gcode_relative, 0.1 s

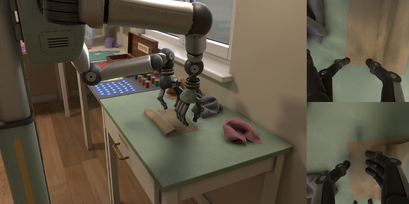R 544 -83 791, -3 1 -100, -100 2 3, 35, tips 0 -27 145, 23 25 147, 0 26 147, -23 25 147. L 544 90 790, 1 -20 -98, -100 -1 -1, 36, tips 0 28 145, 23 -103 129, 0 -26 146, -23 -103 129. Base. Camera -33 -996 1327, 38 84 -39, 91 -41 -1

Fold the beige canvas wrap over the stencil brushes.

T1 G91 G1 X-0.6 Y-0.2 Z-0.6 A0.0 B0.0 C0.0 S33.6
T2 G91 G1 X-0.1 Y-0.1 Z-1.3 A0.0 B0.0 C0.0 S36.3
